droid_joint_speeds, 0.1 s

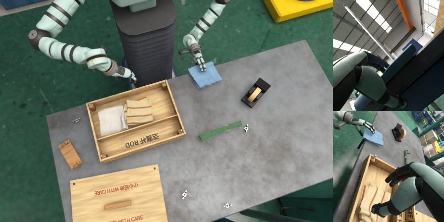R joints 45 66 -35 116 111 -84 11, 419 -200 1063, -3 -8 -100, 42 91 -9, 50, tips 13 8 105, 17 71 105, 4 70 105. L joints 12 42 -73 92 -61 -92 157, 383 208 845, 90 0 -44, -44 0 -90, 67, tips 12 0 105, 18 -79 105, 3 -79 106. Torso joints 337. Base. Camera 933 -185 2091, -29 11 -95, 31 95 1

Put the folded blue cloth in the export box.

[0.00, 0.00, 0.00, 0.00, 0.00, 0.00, 0.00, 0.37, 0.000, 0.000, 0.000, 0.000, 0.000, 0.000, 0.000, 0.000, 0.000, 0.00, -0.01, 0.00, -0.01, 0.00, 0.00, 0.00, 0.18, 0.000, -0.010, 0.000, -0.001, 0.020, 0.003, 0.000, 0.010, 0.000, 0.000, 0.000, 0.000, 0.00]
